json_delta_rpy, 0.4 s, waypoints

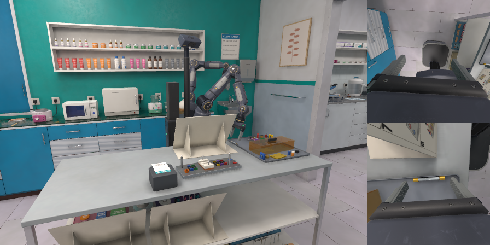R 244 -397 55, -29 -2 -96, -6 100 0, 102. L 419 152 385, 0 0 -100, 0 -100 0, 110. Base. Camera -527 -1747 537, 25 94 -23, 97 -26 -1

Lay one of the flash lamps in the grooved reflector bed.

{"right": {"position": {"x": 1.7, "y": 0.3, "z": -35.6}, "rotation": {"roll": -0.2, "pitch": 0.5, "yaw": 0.0}, "grip": 0.90}, "left": {"rotation": {"roll": 0.0, "pitch": -0.1, "yaw": 0.0}}, "base": {"forward": 0.1, "left": 0.0, "turn_left": 0.0}}
